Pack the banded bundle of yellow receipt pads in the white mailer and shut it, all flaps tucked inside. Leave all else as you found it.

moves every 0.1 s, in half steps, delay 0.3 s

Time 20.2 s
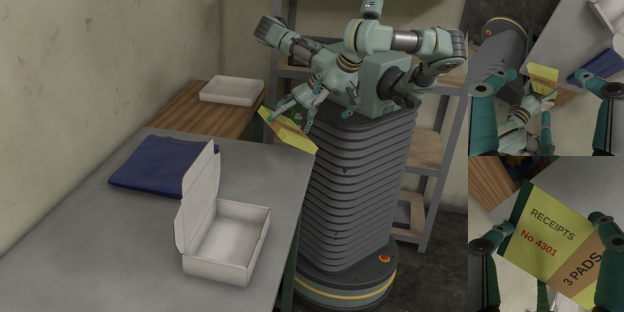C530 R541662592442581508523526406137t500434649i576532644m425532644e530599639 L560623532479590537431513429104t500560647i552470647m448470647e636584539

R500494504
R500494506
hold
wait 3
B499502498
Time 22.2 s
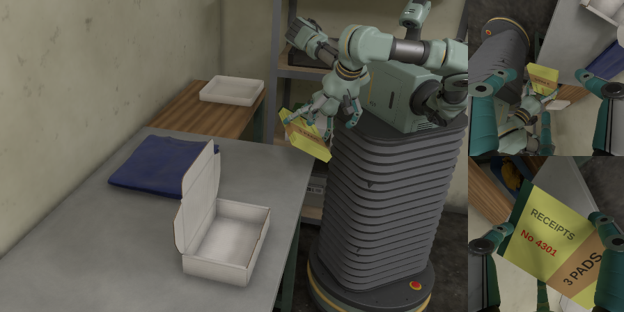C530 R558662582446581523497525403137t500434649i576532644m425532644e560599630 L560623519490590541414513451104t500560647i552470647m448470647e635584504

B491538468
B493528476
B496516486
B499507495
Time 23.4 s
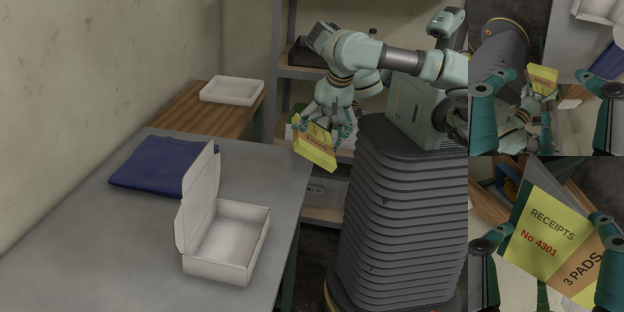C530 R562662567450581531481525405137t500434649i576532644m425532644e572599614 L554623504496591542407513465104t500560647i552470647m448470647e626585477

B527556482
B528561481
B530564480
B531567480
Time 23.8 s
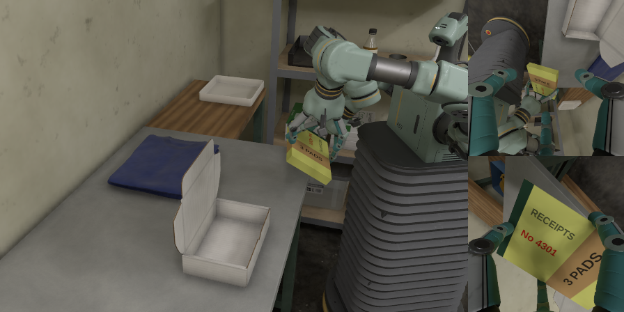C530 R556662550452581533477525406137t500434649i576532644m425532644e567599597 L545623488498591542406513469104t500560647i552470647m448470647e615584458

B532568479
B532569478
B533569478
B532568479
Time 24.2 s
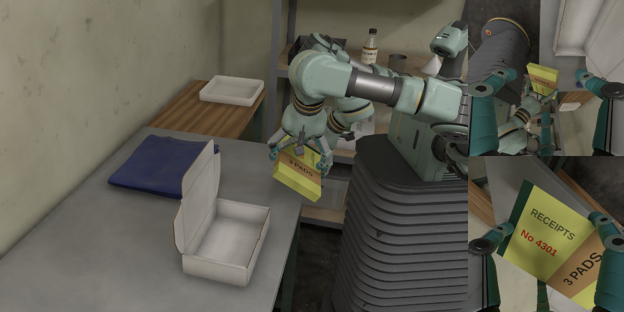C530 R545662528454581536472525407137t500434649i576532644m425532644e560599574 L531624466501590543404513474104t500560647i552470647m448470647e600584433

B531567479
B530564480
B529561481
B527557483
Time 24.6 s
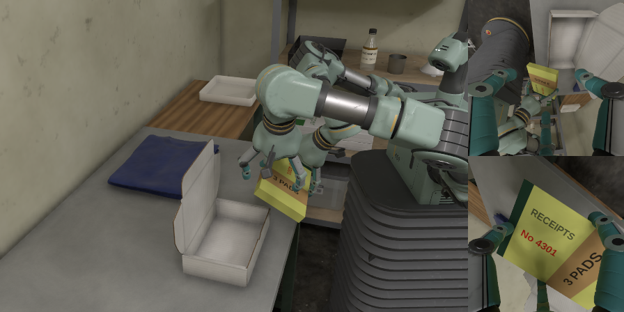C530 R534662507456581539466525409137t500434649i576532644m425532644e551599552 L516624446503590543403513480104t500560647i552470647m448470647e582584408

B524553483
B522547485
B519541487
B516534489
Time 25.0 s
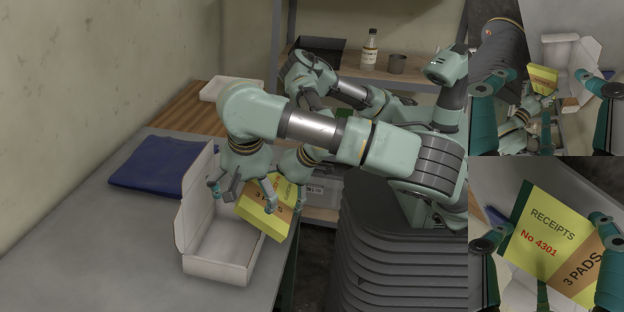C530 R523662489458581541462525411137t500434649i576532644m425532644e542599534 L502624429506590542402513485104t500560647i552470647m448470647e566584388

R503494503 B512528491
B509520494
B506513496
hold
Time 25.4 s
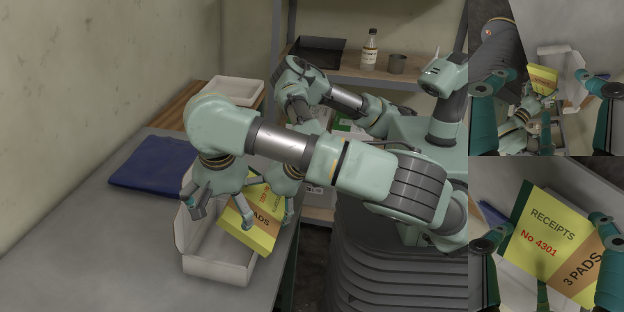C530 R515662478460581542459525412137t500434649i576532644m425532644e536599522 L492624419507590542402513488104t500560647i552470647m448470647e556584376

hold
hold
hold
hold
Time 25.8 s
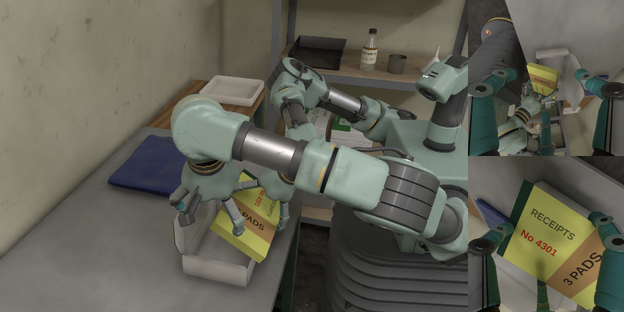C530 R513662476460581542458525413137t500434649i576532644m425532644e535599520 L490623417507590542401513489104t500560647i552470647m448470647e553584373

hold
R493500506499500504500 L502498501
R483504517497498507500
R464512533497496514500
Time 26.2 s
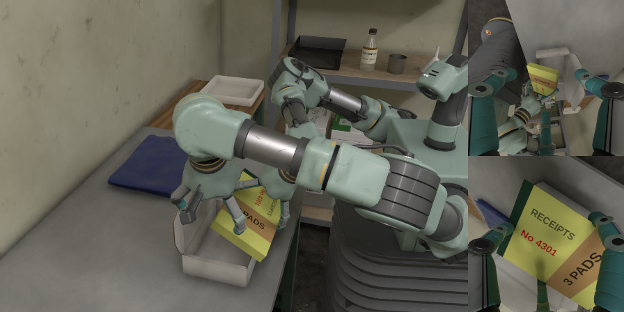C530 R514662476460581542458525413137t500434649i576532644m425532644e535599519 L490623417507590542401513489104t500560647i552470647m448470647e553584373

R446522546495494519500
R438534549497494520500
R440544545497494520500
R453554533
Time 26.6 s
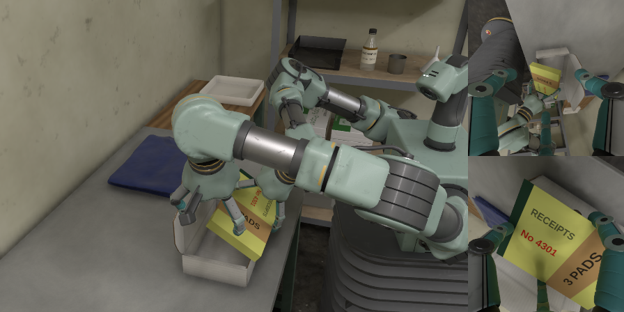C530 R509664479455579541458522412137t500434649i576532644m425532644e534601523 L491623417507590542401513489104t500560647i552470647m448470647e553584373

R465560523498498510500
R478560513
R486556508 L506496502
R492546505
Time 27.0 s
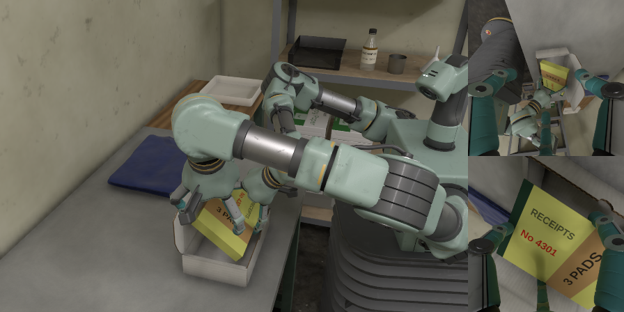C530 R500673485448575539459518411137t500434649i576532644m425532644e531607529 L490623417507590542401513489104t500560647i552470647m448470647e553584373

R497536503
R501524503497500501500
R501516503t500499500i471492506m528492506
R502508501t500493499i478496506m520496505
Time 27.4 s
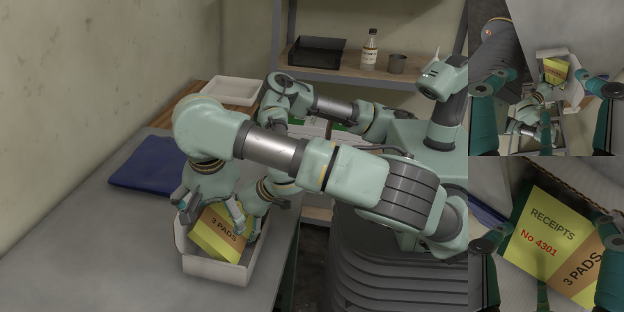C530 R497682486447575539459518411137t500434649i576532644m425532644e528613529 L491623417507590542401513489104t500560647i552470647m448470647e554584373

R502502501500500500500t500483496i492505503m506505502
Rt500476492i502512498m495511497
Rt500481493i504513497m493513496
Ri503510497m493512495
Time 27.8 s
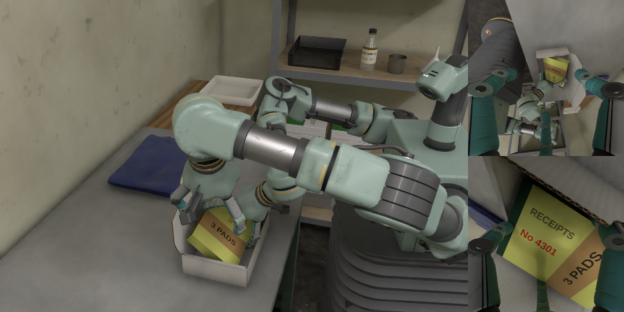C530 R497684486447575539459517411142t500427648i578532643m426532644e528615529 L491623417507590542401513489104t500560647i552470647m448470647e554584373

Ri501507497m497507497
Ri499507498m500503499
Rm501500500
Ri498505500
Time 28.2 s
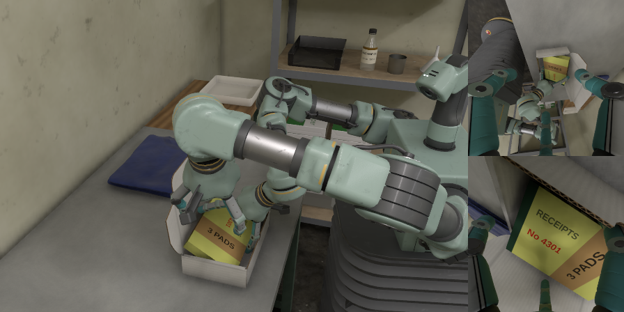C530 R497684486447575539459518411142t500408641i582545640m419546640e528615529 L491623417507590542401513489104t500560647i552470647m448470647e553584373

R502498501500498500500
R498502495501488496500i498501501
R492504488504474491500t500498499i499500500m498501499
R487504484506464485500
R483502483506458483500t500495497i504501497m496502497
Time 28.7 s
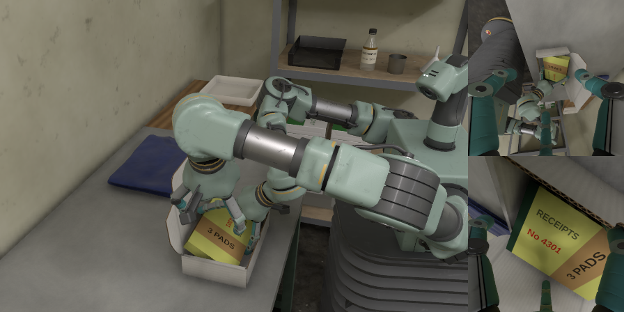C530 R497684486447575539459518410142t500408641i581550639m420546640e528615529 L491623417507590542401513489104t500560647i552470647m448470647e553584373

R479502481507456481500t500495496i506502495m496502496
R479502481507456481500t500497497i506501495m497502497
R478504479505456482500t500494495i510502493m494503496
R478506479503458482500t500496497m496502497
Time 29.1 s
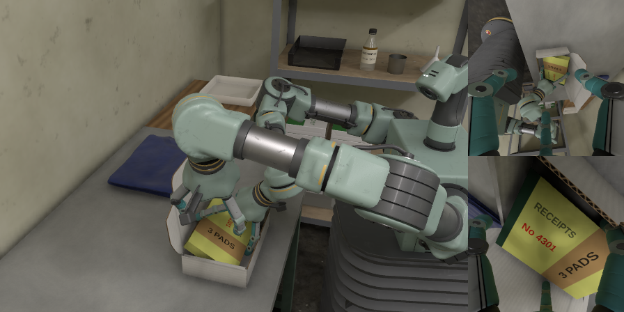C530 R494685483446578531478522405142t500405639i580550639m418547639e527616532 L490623417507590542401513489104t500560647i552470647m448470647e553584373

R477510481499462480500t500492494i513504491m491505494
R480512484498466478500m493504495
R483516489496478477500i505502496m496503497
R489518496493486474500t500503502i497499502m503498502
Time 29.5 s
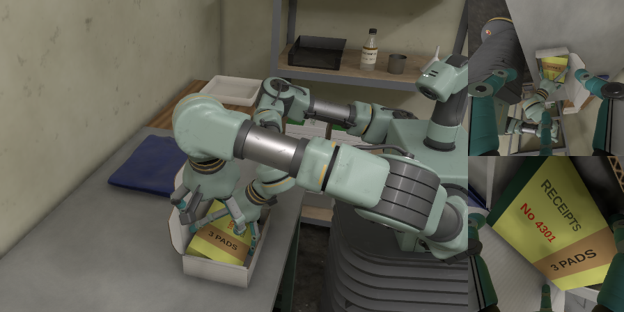C530 R491686479448583521502526404142t500399634i589552633m413550635e527618535 L491623417507590542401513489104t500560647i552470647m448470647e554584373

R496522500492496471500t500508505i493497505m507496505
R499526502490498466500t500517510i483491511m517490512
R501534503488500463500t500524512i473485515m528485515
R501526503488500465500t500517508i476486513m523487512
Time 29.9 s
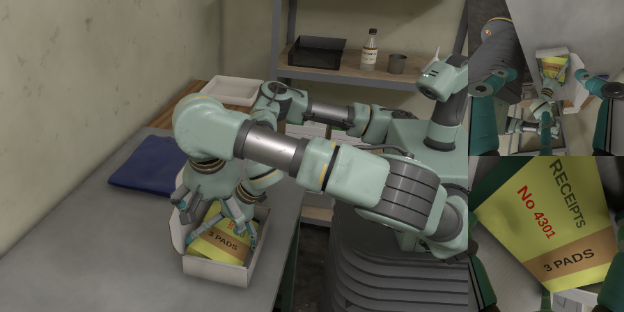C530 R488688477457589513517523404142t500393629i592552632m408553631e526622537 L491623417507590542401513489104t500560647i552470647m448470647e553584373

R503520503490500470500t500511505i480488510m517490507
R506514502493502478500t500506503i483490507m510494504
R503500503497502490500t500499500i491495504m500499500
R500486504501502498500t500490497i503502498m491507496
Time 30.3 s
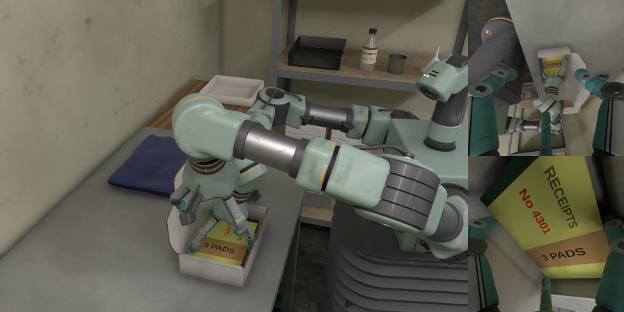C530 R489693477475597507522513403142t500417642i576544642m433539646e526628539 L491623417507590542401513489104t500560647i552470647m448470647e553584373

R499458504505500508500t500484494i510507494m485511492
R499432502508500518500i512507492m483511490
R504432500508500518500t500492496i511506492m489507493
R508456501i509505493
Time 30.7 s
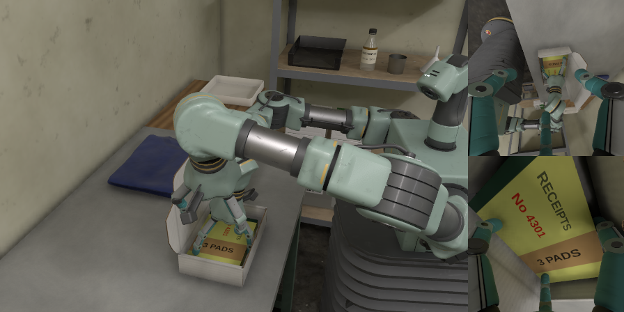C530 R489694477481598505522509403142t500414642i574542643m430540645e526628540 L491623417507590542401513489104t500560647i552470647m448470647e553584373

Ri508505494m499501499
Ri507504495
hold
Ri505503496
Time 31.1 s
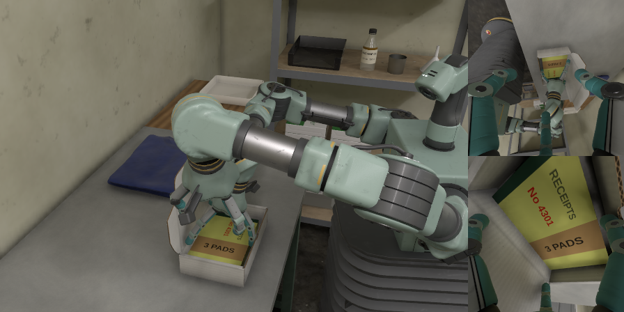C530 R489685477472596509521515403142t500403637i582547638m416549637e527621539 L491623417507590542401513489104t500560647i552470647m448470647e554584373

R506490502i504503497
R508476501
R513452505498496499500t500508506i495497505m506496506
R521422512494492498500t500512508i490494508m509494508
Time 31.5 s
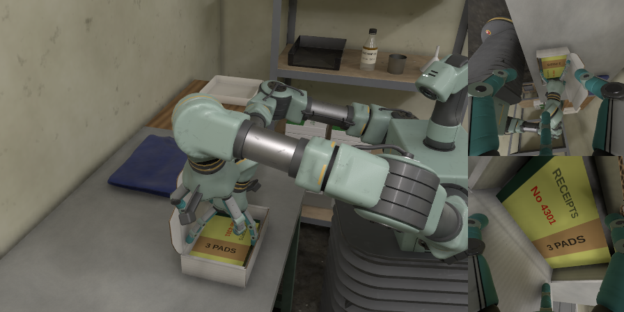C530 R489685477472596509521515403142t500403637i585549636m416548637e527621539 L490623417507590542401513489104t500560647i552470647m448470647e554584373

R533398526491484496500t500512508i489493509m510494508
R544384541487474495500t500511505i488493507m513493506
R550380558484468496500t500508502i489493504m513493503
R553382574482464495500t500507501i489493502m511494501
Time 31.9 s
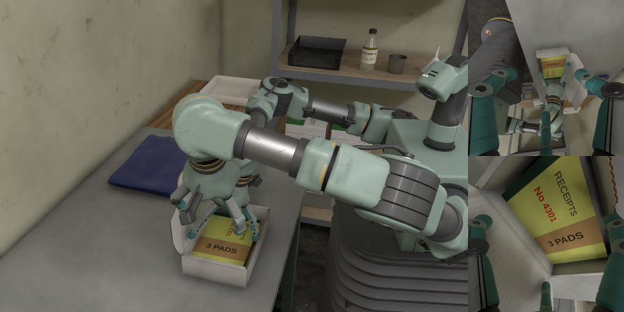C530 R491678478473596507523514404142t500411643i580546641m421545642e529615542 L491623417507590542401513489104t500560647i552470647m448470647e554584373

R551388590482462495500i490494501m511494500
R550396603482462497500t500503500i489494500m511494500
R547402612482462497500t500504500i489494500m510494500
R544406618481464499500t500510500i490495500m505497500
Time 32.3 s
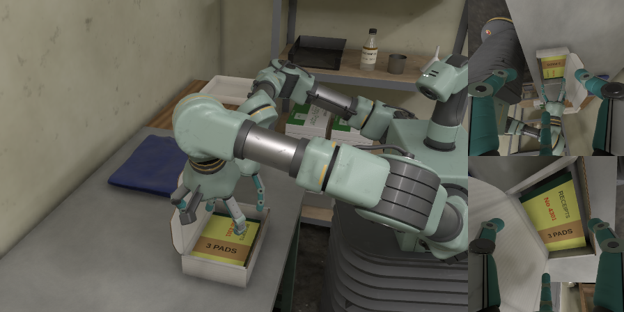C530 R498660486474597495539505408136t500422646i566538646m436537646e536607558 L491623417507590542401513489104t500560647i552470647m448470647e553584373

R544408620481466499500t500511500i495497500m504498500
R543410622482466502500t500511500i497498500
R542410619482466502500t500505500
R540412614481466504500t500503501i490494500m510494500
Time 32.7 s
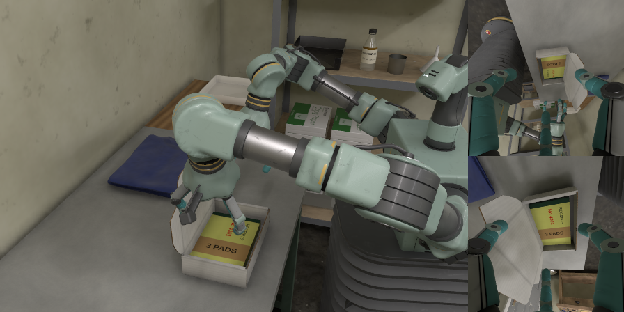C530 R505644502478596480557496418114t500430647i554531647m446531646e547605579 L491623417507590542401513489104t500560647i552470647m448470647e553584373

R536424600484470502500t500499500i499500500m500499500
R530440578488476504500t500503500i496498500m504497500
R521460551492484503500i504503500m496502500
R511476526m497502500
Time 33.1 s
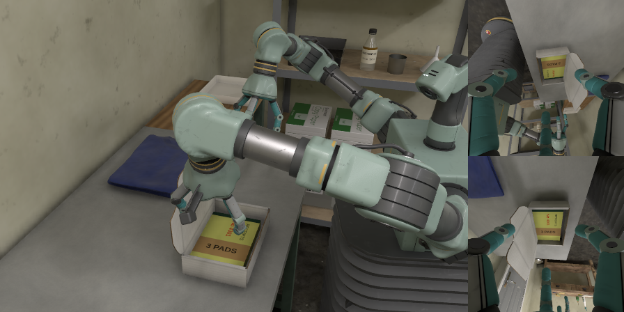C530 R512631520482593467571489430101t500437647i549528647m452528646e561606593 L491623417507590542401513489104t500560647i552470647m448470647e553584373

hold
Ri502501500
hold
hold
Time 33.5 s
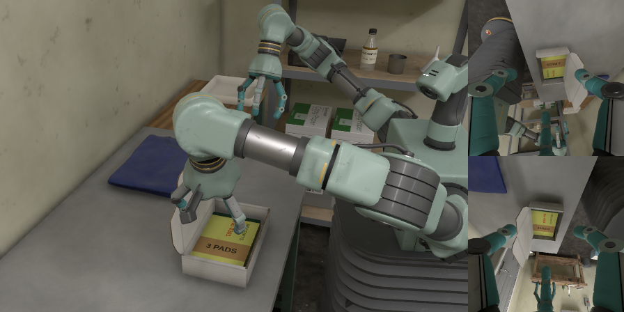C530 R515624529483591461577487437102t500440647i551530647m449529647e565606597 L491623418507591542401513489104t500560647i552470647m448470647e553584373

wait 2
R490500498497500501500 L491500512504500501500
R474504494492502505500 L477504526508500501500
R449508489486502509500 L453510550516498502500
R429512485480502514500 L434514567523498500500
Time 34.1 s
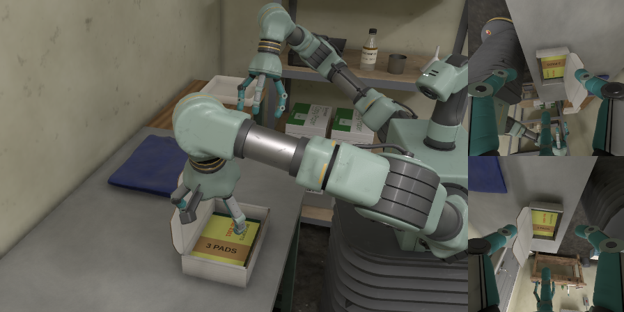C530 R514624529483591461577487437104t500440647i552530647m448530647e565606597 L491623418507590542401513489104t500560647i552470647m448470647e553584373

R427512485480502514500 L430514570525496501500e430544542
R435512486482502514500 L439512562523498502500e436554533
R447508488484504513500 L449510553520498503500e441564520
R454506486487504512500 L458508548518498503500e438578517
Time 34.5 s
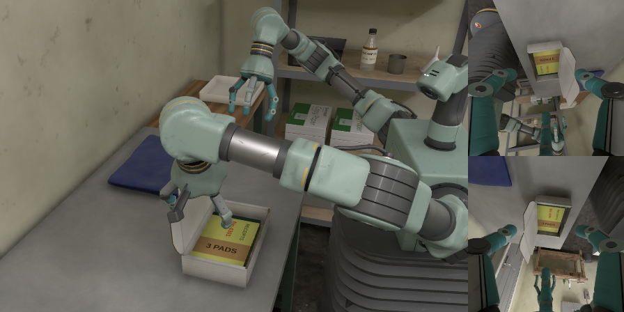C530 R505626527478586454577486438104t500440647i552530647m448530647e562610596 L482625427507586551401514490104t500560647i552470647m448470647e545588379

R458504488487502510500 L462508543516498502500e436592516
R459506490488502508500 L467508536516496502500e439598513
R461508491488502508500 L476508523e457576511
R462506492490502509500 Le476548508
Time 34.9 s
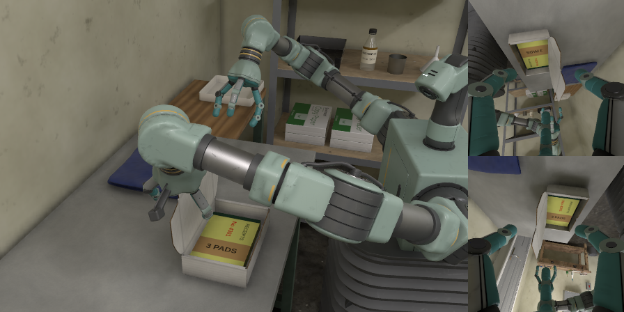C530 R496627524472580447577486438104t500440647i552530647m448530647e559614596 L474627435505580559401513490104t500560647i552470647m448470647e536599381

R465504491490502509500
R468504490490500509500
R473504492492500505500
R483502494494500504500
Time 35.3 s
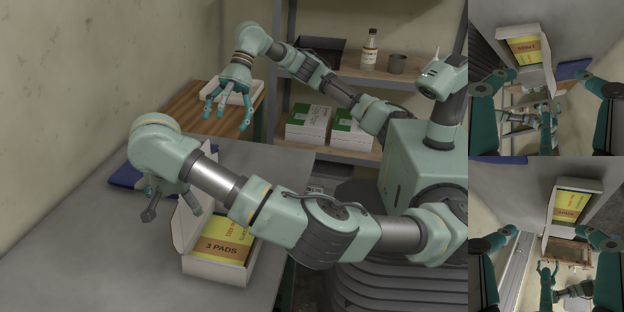C530 R489629523468576443577486438104t500440647i552530647m448530647e557618595 L470628438504577563402514489104t500560647i552470647m448470647e531608382

R493500497
hold
hold
hold
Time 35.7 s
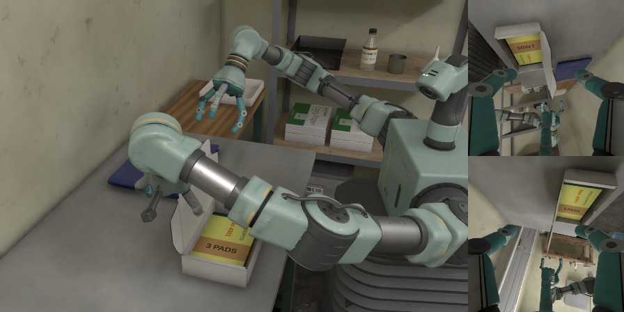C530 R486629522466573440577486438104t500440647i552530647m448530647e555620594 L470628438504577563401513489104t500560647i552470647m448470647e531608382

hold
hold
L504498501
hold
hold
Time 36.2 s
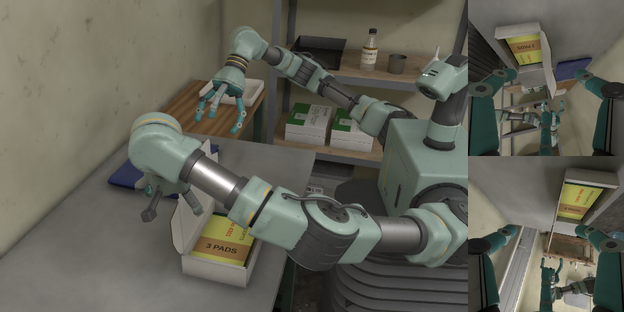C530 R486629522466573440577486438104t500440647i552530647m448530647e555620595 L470628438504577563401513489104t500560647i552470647m448470647e531608382

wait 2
R503496499 L505498498
R500496494 L507498492500498500500 B500500497
R499496487500498500500 L510498485 B501500494
R498498478500496500500 L513496477500496500500 B501500490
R496498471500494500500 L516498470500494500500 B502500487
R497500464500492500500 L519498462500492500500 B502500484
R497498458500490500500 L524498456500490500500 B503500482
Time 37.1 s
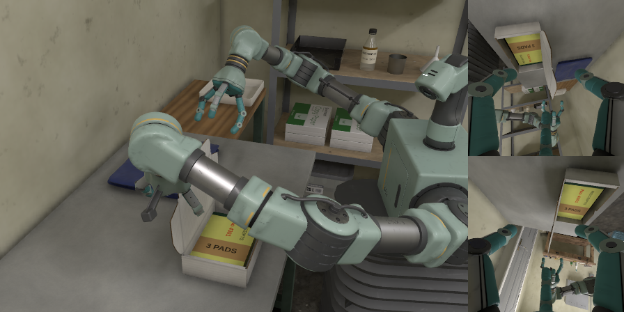C530 R486629522465573441577486438104t500440647i552530647m448530647e556620595 L471628439504577563401513490104t500560647i552470647m448470647e531608381

R495498453500490500500 L526498448500490500500 B503500480
R492496448500490500500 L529496442500490500500 B503500478
R492496443500488500500 L528498438500488500500e529516447 B503500476
R493498441500488500500 L529498436500488500500 B503500475
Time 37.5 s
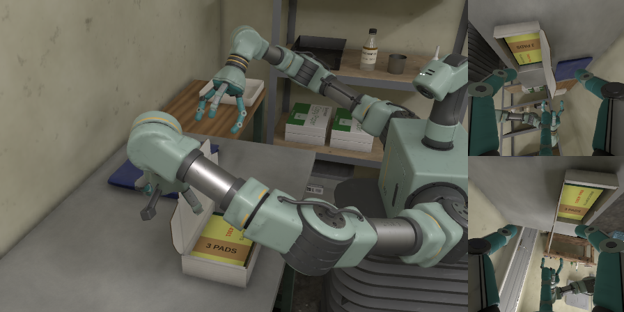C530 R486629523465573441577486438104t500440647i552530647m448530647e557619594 L470628440504577563401514490104t500560647i552470647m448470647e529609379

R493498441500488500500 L531498437500488500500 B504500475
R491498441500488500500 L529498436500488500500 B504500476
R491498441499488502500 L531496437500488500500 B503500476
R491498445499488502500 L528498438500488500500 B503500477
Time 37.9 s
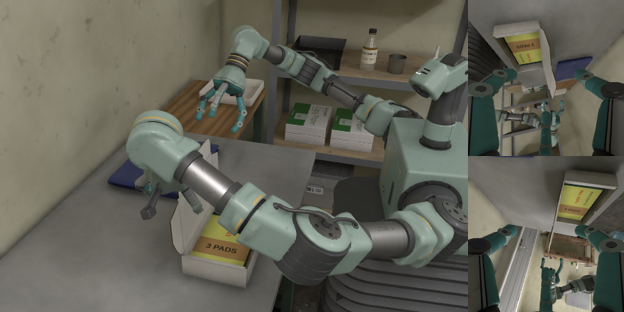C530 R486629523465573441577486437104t500440647i552530647m448530647e559618593 L470628440504577563401513490104t500560647i552470647m448470647e526611375

R495496447499488502500 L529496442500490500500 B503499478
R495496451500490500500 L526496448500490500500 B503499481
R494498459500492500500 L522498455500492500500 B502500483
R496498466500492500500 L520498460500492500500e517514472 B502501486
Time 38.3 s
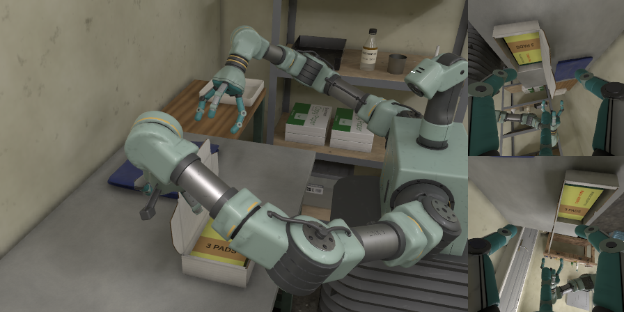C530 R486629523465573441577486437104t500440647i552530647m448530647e560618592 L470628440504577564401513490104t500560647i552470647m448470647e524613373

R498498471 L517498466500494500500 B502500488
R499498476500494500500 L514498475 B501500492
R501498487 L509498487500498500500 B500500495
hold
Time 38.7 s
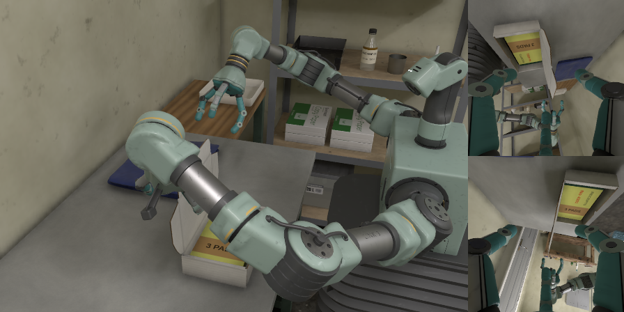C530 R486629523465573441577486438104t500440647i552530647m448530647e560617591 L470628439504577564401513490104t500560647i552470647m448470647e523615371

hold
hold
R502498501
hold
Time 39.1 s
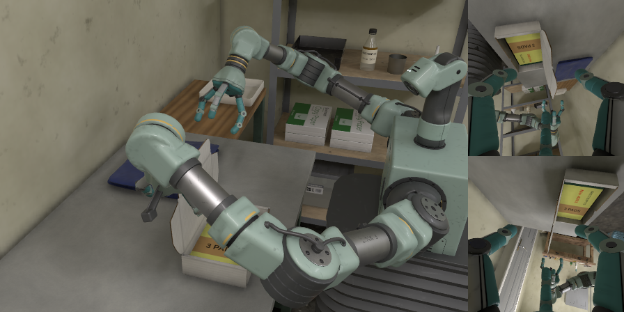C530 R486629522466573441577486438104t500440647i552530647m448530647e560617590 L471628438504577564401513490104t500560647i552470647m448470647e523615370

hold
hold
R498498499499500502500 L493500512504500501500
R492500499497500503500 L479502526508498501500e486494518
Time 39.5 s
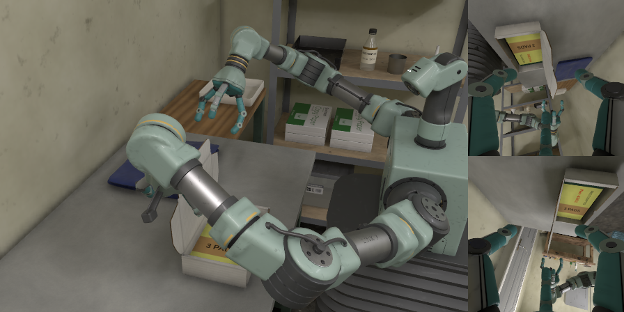C530 R486629522466573441577486438104t500440647i552530647m448530647e560617590 L471628438504577564401514490104t500560647i552470647m448470647e523615370

R481504495494500504500 L458510548515498499500e476488534
R470512488492502503500 L444518568518498498500e471484547
R465528474489502500500 L447534582517498496500e464486555
R463544456491502495500 L461550590512496492500e464488555
R465562440492500488500 L483566590505496487500e470490549
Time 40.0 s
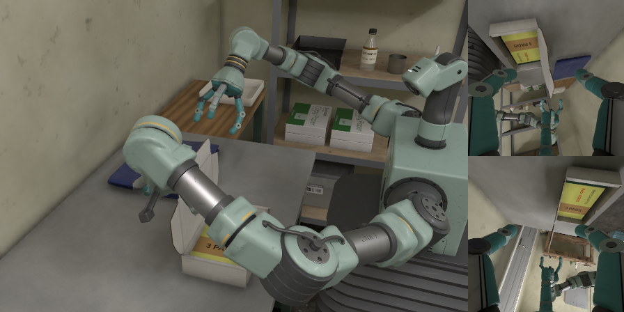C530 R484630521465571439578486438104t500440647i552530647m448530647e559619589 L467629443504574567401514490104t500560647i552470647m448470647e521614374

R467572429493500484500 L500572588500498483500e472488551
R474570430496496488500 L510570579497504486500e477488549
R481560439498490493500 L515560566496508494500e479490543
R489540457504482506500 L514540546499518508500e484490535
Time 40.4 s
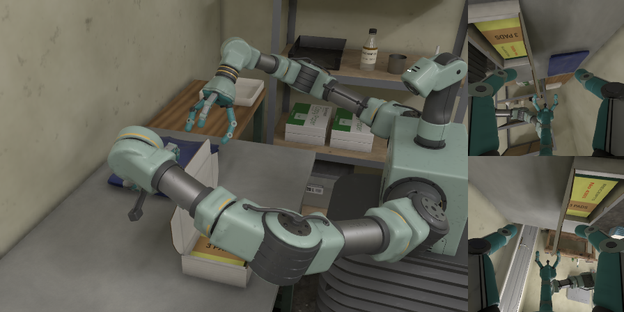C530 R478637514467570436577480439104t500440647i552530647m448530647e552624584 L461637456507570572402520490104t500560647i552470647m448470647e517612381

R497520473508474518500 L514520529503524520500e491488522
R506504485511470528500 L514502514504532529500e499486515
R513496490513466533500 L517494506506534534500e502488505
R519492490513464533500 L523492502505536536500e506486500
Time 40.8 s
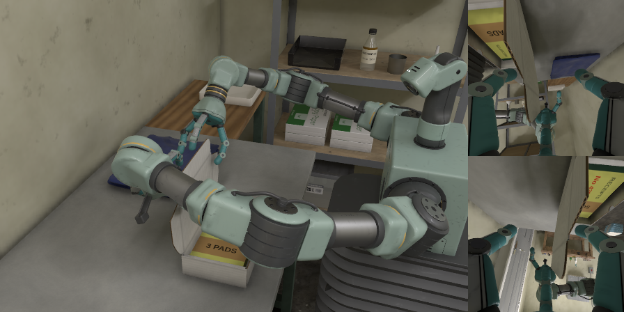C530 R474646505473570434579478443104t500440647i552530647m448530647e548628578 L462646466512570570403522495104t500560647i552470647m448470647e515610386

R523492490514464535500 L528492500507536537500e507490492
R526496489514462535500 L530496501507538537500
R527502487514462535500 L530502501507538537500i500502500
R525514486512464535500i501497500m501502500 L529512503505536536500
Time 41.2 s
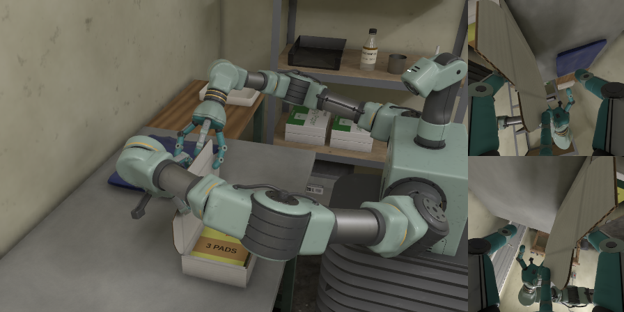C530 R475646503473570434591495458104t500440647i552531647m448529646e548628578 L465646467513570570401505513104t500560647i552469647m448470647e516608385

R522526487513466533500i501495500 L526524504505534536500i501505500m502498500e504504489
R517542489511472528500 L521540506504528529500i501506500e505502491
R512554492509478521500 L515554506504522523500e501502496
R506564496505488510500i502493501 L507562503500510511500i502507500m504496500
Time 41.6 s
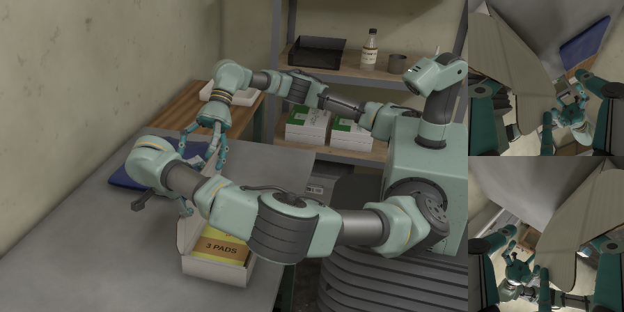C530 R479646501473570434596515476105t500440647i551535646m446526646e549629579 L469646467513570570406485532105t500560647i550465646m446473647e518608382

R502564501502498501500i502493501m506504501 L500564500499500502500i503507500m506496500
R500554506500506496500i502493500m507505501 L497552497498494495500i503507500m506496500
R502538511498508493500i502494500m508505501 L497538492498492493500i503506500m507495500
R508508524498508493500i502496500m509505501 L495508479498494495500m508495501
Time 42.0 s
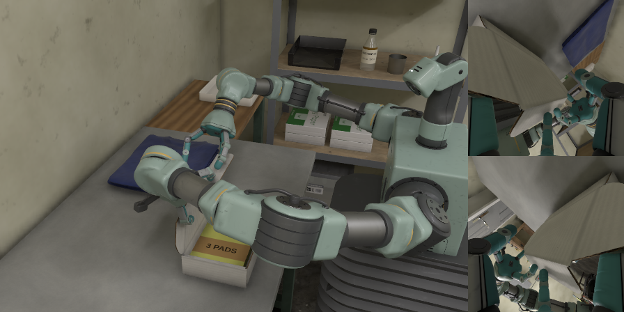C530 R481654499473570434596525487106t500440647i551532647m443527646e549634581 L472654468513570570412475541105t500560647i550468646m444472646e518608381

R515478540i502499500m509503501 L493478463m508497501
R524446559501502498500i501502500m509501501 L493444441i501500501
R531424570504498501500i499504500m507498501 L491424428499500504500i499496501m505501501
R535418569509494505500i499504500m506498501 L496416428496506509500m504501500
